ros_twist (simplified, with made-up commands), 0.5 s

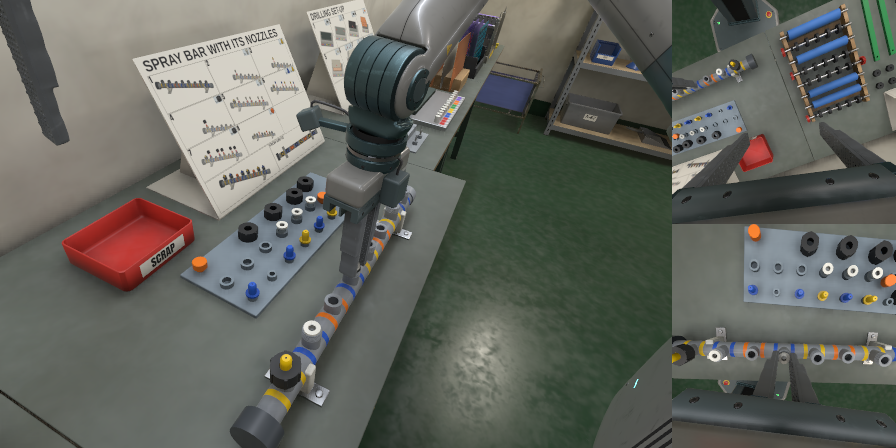R 445 -108 92, 0 0 -100, 12 -99 0, 20. L 594 222 319, 0 0 -100, 0 100 0, 128. Base. Camera 243 244 470, 45 -65 -61, -77 -63 10

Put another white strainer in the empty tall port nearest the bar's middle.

right_twist: {linear: {x: -0.001, y: 0.001, z: 0.001}, angular: {x: 0.00, y: 0.00, z: 0.00}}
right_gripper: {position: 0.035}
left_twist: {linear: {x: 0.000, y: 0.000, z: 0.000}, angular: {x: 0.00, y: 0.00, z: 0.00}}
left_gripper: {position: 0.128}
cmd_vel: {linear: {x: 0.000, y: 0.000}, angular: {z: 0.000}}
